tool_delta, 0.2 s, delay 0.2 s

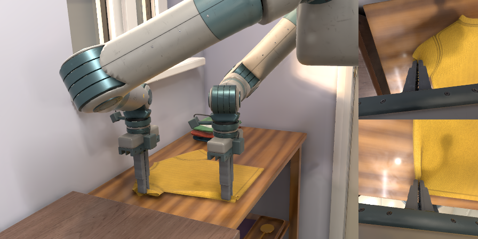R 102 488 984, 0 100 0, 49 0 87, 3. L -125 482 1035, 0 100 0, 49 0 87, 3. Base. Camera 1285, -1 27 96, 100 5 0

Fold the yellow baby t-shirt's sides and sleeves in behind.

R499502494504500500497 L500507477503500500497 B500500500
